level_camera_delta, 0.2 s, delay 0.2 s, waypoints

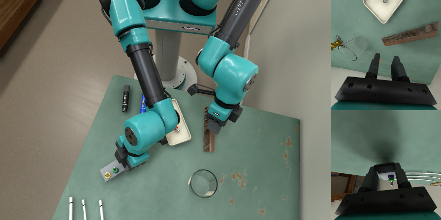R -103 685 122, -34 91 -23, 55 -1 -84, 43. L 179 612 220, -4 94 -34, 64 29 71, 30. Camera 1588, 3 92 40, 100 -3 0

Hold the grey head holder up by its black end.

R505465500492540465490 L500499500
